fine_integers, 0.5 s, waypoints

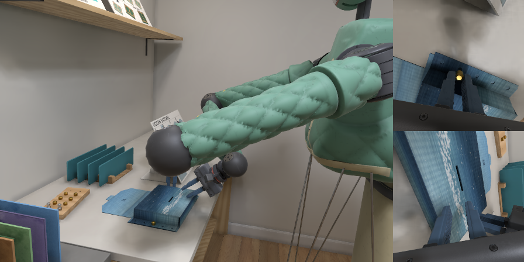R 582 87 62, 79 -5 -61, 61 -4 79, 23. L 671 -8 30, -1 8 -100, -99 -13 0, 13. Base. Camera 357 1085 517, 19 -96 -22, -98 -21 5
58153,8687,6170,17202,16123,7987,2278,67079,-756,3020,-23210,20304,959,1255,0,0,0

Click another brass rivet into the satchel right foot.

58224,8624,5948,17231,16151,7941,2351,67189,-531,2447,-23217,20270,995,0,-2,2,3
